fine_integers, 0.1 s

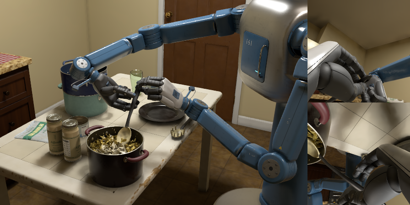R 656 -162 239, -73 68 2, -30 -29 -91, 35, tips 22 38 177, 34 95 178, 9 95 178, -14 57 94, -30 55 85. L 608 -200 280, 81 -58 -7, -37 -41 -83, 5, tips 21 -52 176, 34 -78 177, 8 -80 177, -15 -61 79, -31 -60 72. Camera 1012 1189 848, -29 -87 -41, -95 31 1
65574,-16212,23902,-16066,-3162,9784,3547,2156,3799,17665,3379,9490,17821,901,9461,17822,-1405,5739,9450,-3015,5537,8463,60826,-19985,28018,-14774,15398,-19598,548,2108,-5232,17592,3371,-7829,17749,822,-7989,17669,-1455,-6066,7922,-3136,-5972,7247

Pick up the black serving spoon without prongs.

65447,-16124,23888,-16063,-3161,9785,2530,2154,4278,17666,3379,8937,17820,901,8908,17821,-1383,5745,9459,-3050,5518,8484,60828,-19985,28029,-14750,15410,-19613,0,2131,-7425,16798,3146,-6741,17372,772,-6957,17205,-1401,-6037,7923,-3076,-5963,7257
